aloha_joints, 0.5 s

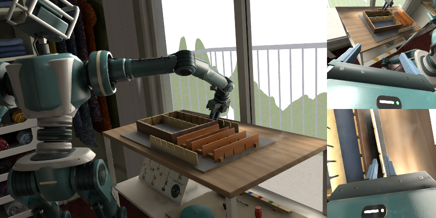R joints 63 98 -97 63 -35 58 -93, 310 -664 53, 41 28 -87, 58 -82 1, 22. L joints 40 37 -23 121 -76 84 -28, 363 66 270, -10 -86 -50, -99 8 7, 110. Torso joints 387. Base. Camera -1193 -496 479, 97 5 -23, 2 -99 -11
[0.694, 0.650, -0.397, 2.113, -1.324, 1.458, -0.492, 1.00, 1.091, 1.702, -1.694, 1.106, -0.612, 1.011, -1.620, 0.20, 0.387, 0.000, 0.000, 0.000]

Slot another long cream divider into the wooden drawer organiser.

[0.694, 0.650, -0.397, 2.113, -1.324, 1.458, -0.492, 1.00, 1.091, 1.702, -1.694, 1.106, -0.611, 1.012, -1.620, 0.00, 0.387, 0.000, 0.000, 0.000]
